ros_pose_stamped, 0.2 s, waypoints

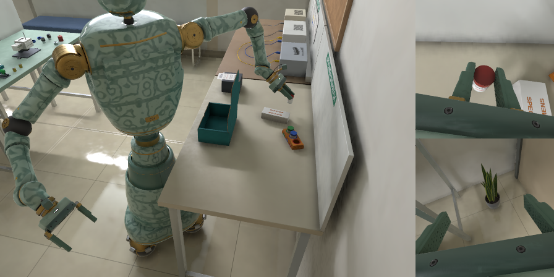R 475 -392 56, 66 50 -56, 60 -80 0, 110. L 195 747 90, 69 44 -57, 54 -84 0, 29. Base. Camera 1186 -287 919, -68 37 -63, 48 88 -2
right_pose: {position: {x: 0.4747, y: -0.3917, z: 0.0555}, orientation: {x: -0.837, y: -0.279, z: -0.446, w: 0.150}}
right_gripper: {position: 0.1100}
left_pose: {position: {x: 0.1946, y: 0.7469, z: 0.0895}, orientation: {x: -0.851, y: -0.249, z: -0.443, w: 0.131}}
left_gripper: {position: 0.0287}
base: {forward: 0.0000, left: 0.0000, turn_left: 0.000}

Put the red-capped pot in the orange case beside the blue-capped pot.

right_pose: {position: {x: 0.4750, y: -0.3918, z: 0.0553}, orientation: {x: -0.837, y: -0.279, z: -0.446, w: 0.150}}
left_pose: {position: {x: 0.2304, y: 0.7120, z: 0.1087}, orientation: {x: -0.864, y: -0.191, z: -0.455, w: 0.099}}
left_gripper: {position: 0.0005}
base: {forward: 0.0000, left: -0.0001, turn_left: 0.000}
